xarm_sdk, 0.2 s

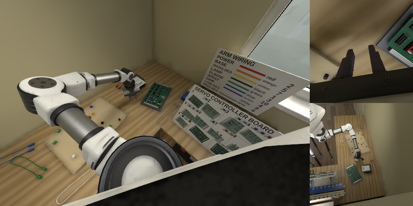R 740 13 71, 0 -1 -100, 15 -99 1, 30. Base. Head -15 55. Camera 240 -19 689, 56 -15 -82, -26 -97 0
arm.set_servo_cartesian([740.4, 13.3, 71.4, 179.6, 0.3, 8.5])
arm.set_gripper_position(231)
base.move(0.0, 0.0, 0.0)
head.move(-15.0, 54.9)

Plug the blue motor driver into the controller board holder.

arm.set_servo_cartesian([749.8, 70.3, 70.6, 179.7, 0.3, -11.6])
